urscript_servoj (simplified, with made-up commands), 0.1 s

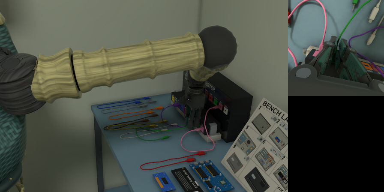R joints 106 50 44 91 102 58 -109, 775 -410 65, -1 1 -100, 61 79 0, 9. Torso joints 776. Base. Camera -471 -927 862, 76 47 -45, 53 -85 2
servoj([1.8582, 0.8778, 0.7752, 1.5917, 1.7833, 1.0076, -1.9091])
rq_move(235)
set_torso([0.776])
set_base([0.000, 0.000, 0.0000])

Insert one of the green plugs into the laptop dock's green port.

servoj([1.8592, 0.8788, 0.7725, 1.5951, 1.7777, 1.0044, -1.9051])
rq_move(255)
set_base([0.000, 0.000, 0.0002])
